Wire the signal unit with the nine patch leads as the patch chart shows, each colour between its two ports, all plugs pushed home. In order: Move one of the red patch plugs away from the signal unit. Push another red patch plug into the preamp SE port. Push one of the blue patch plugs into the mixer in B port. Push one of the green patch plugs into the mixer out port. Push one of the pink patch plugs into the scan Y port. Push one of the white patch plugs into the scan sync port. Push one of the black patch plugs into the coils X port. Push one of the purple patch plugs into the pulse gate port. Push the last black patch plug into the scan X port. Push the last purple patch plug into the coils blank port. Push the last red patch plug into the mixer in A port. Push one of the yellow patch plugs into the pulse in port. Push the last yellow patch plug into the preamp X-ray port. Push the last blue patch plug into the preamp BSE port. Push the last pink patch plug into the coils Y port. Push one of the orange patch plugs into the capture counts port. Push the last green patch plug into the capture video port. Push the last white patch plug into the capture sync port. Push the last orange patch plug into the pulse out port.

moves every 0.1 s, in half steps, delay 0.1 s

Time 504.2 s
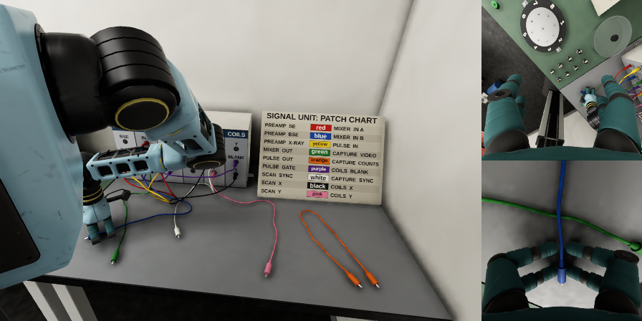C529 R408637372502600502554500416005t519490609i519511609m481512609r481487609e482566372 L335544383500600500569500573112t519566631i519434631m481434631r481566631e326485307

Rt500505500i500495500
Rt500505500i500495500
Rt500505500i500495500
Rt500501499i500499499m500499500r500501500
Rt500505496i500492494m500492496r500508496
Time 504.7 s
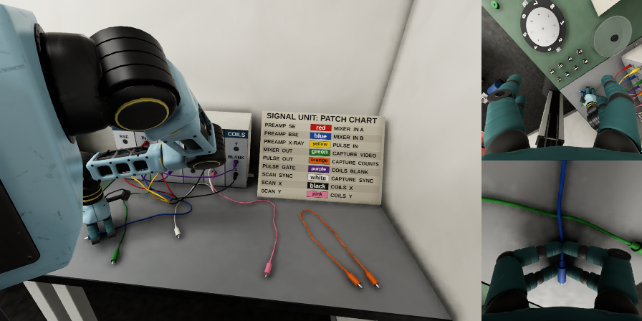C529 R408637372503600502554500416000t519494610i519508610m481513609r481487609e482566372 L335544383500600500569500573112t519566631i519434631m481434631r481566631e326485307

Rt500509492i500486488m500486490r500514490
Rt500512489i500482483m500483486r500517486
Ri500483485
hold
Rm500485488r500516488
R501504496
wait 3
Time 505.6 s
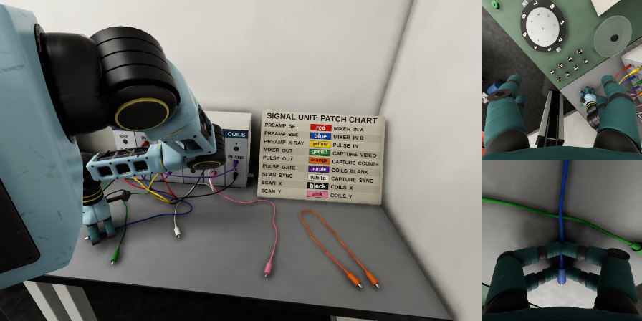C529 R408637372502600502554500416000t519495608i519506608m481511607r481489607e482566372 L335544383500600500569500573112t519566631i519434631m481434631r481566631e326485307

R501502498
R501498498
R501492498
R501482498
R501470498
R501462498
R501458498
R501462498
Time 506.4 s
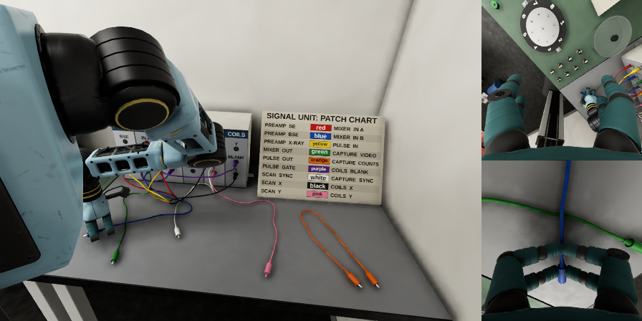C529 R408633371503600502554500416000t519495608i519506608m481511607r481489608e482565373 L335544383500600500569500573112t519566631i519434631m481434631r481566631e326485307

R501472498t500510491
R501482498
hold
hold
hold
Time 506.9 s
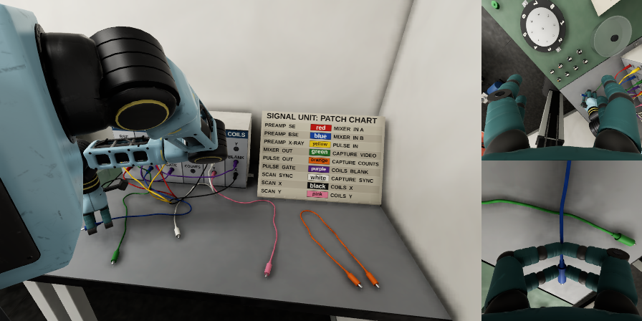C529 R408628371503600502554500416000t519495608i519506608m481511607r481489608e483563374 L335544383500600500569500573112t519566631i519434631m481434631r481566631e326485307

hold
R499490497500508500500
R498478499500520500500
R494456504500546500500
R490438511500572500500
R484424520500594500500
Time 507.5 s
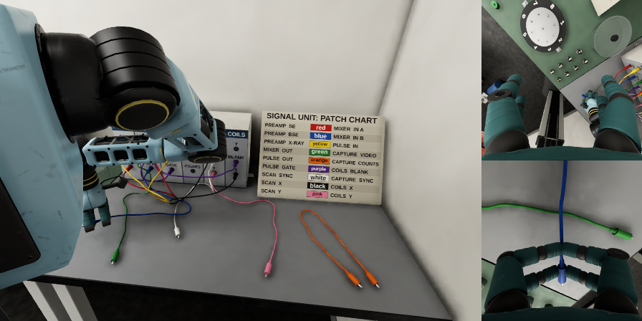C529 R408624372503600502541500409000t519495608i519506608m481511607r481489608e482563374 L335544383500600500569500573112t519566631i519434631m481434631r481566631e326485307

R481420529500606500500
R479422539500612500500
R478426547500614500500
R481434557501614498500e471482521
R481440563503614499500e473472526
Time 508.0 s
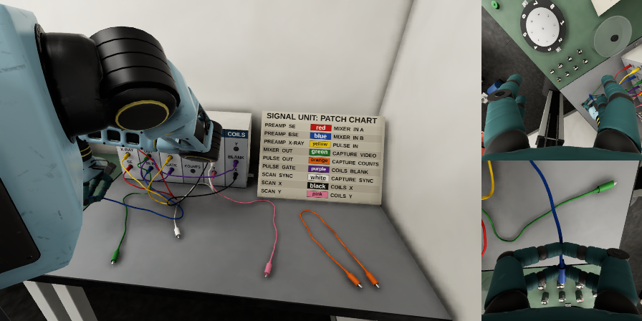C529 R404608379503600499467500406000t519495608i519506608m481511607r481489608e477563376 L335544383500600500569500573112t519566631i519434631m481434631r481566631e326485307

R484450571502612501500e477460532
R485458575502612501500e478468524
R487466581501612503500
R490474586502612501500
R494482592502606501500
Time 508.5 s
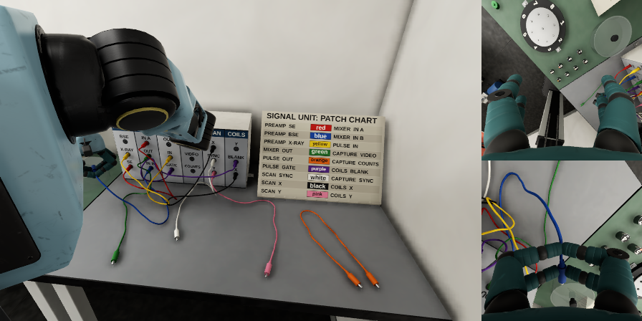C529 R400599395502600498409500458000t519495608i519505608m481511607r481489608e473557380 L335544383500600500569500573112t519566631i519434631m481434631r481566631e326485307

R497490599504596501500
R499498606504566501500
R503504608504536501500
R506508592
R508508571
